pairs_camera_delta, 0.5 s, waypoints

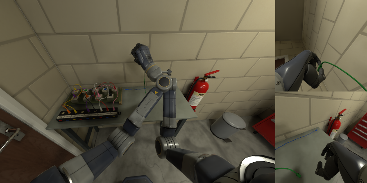R 183 25 685, -29 51 81, 83 -29 48, 11, tips 17 28 106, 18 66 108, 7 44 75, -10 40 66, -22 39 60. L -19 -203 491, -67 -32 67, 2 90 44, 0, tips 18 -36 105, 19 -56 107, 7 -45 63, -10 -43 56, -22 -42 50. Base. Camera 624, 0 -75 -66

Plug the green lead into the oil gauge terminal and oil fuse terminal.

R: position x=-85 y=+71 z=+77 rotation rx=-0.9 ry=+0.7 rz=+0.1 grip=+1 thumb thumb_x=+0 thumb_y=+0 thumb_z=+0 index index_x=-1 index_y=-1 index_z=+0 middle middle_x=+0 middle_y=+0 middle_z=+0 little little_x=+0 little_y=+0 little_z=+0 | L: position x=+0 y=+1 z=-1 rotation rx=+0.1 ry=+0.0 rz=+0.0 thumb thumb_x=+3 thumb_y=-15 thumb_z=-7 index index_x=+4 index_y=+17 index_z=-14 middle middle_x=+0 middle_y=+0 middle_z=+0 ring ring_x=+0 ring_y=+1 ring_z=+1 little little_x=+0 little_y=+0 little_z=+0 | base forward=+0 left=+0 turn_left=+0.0
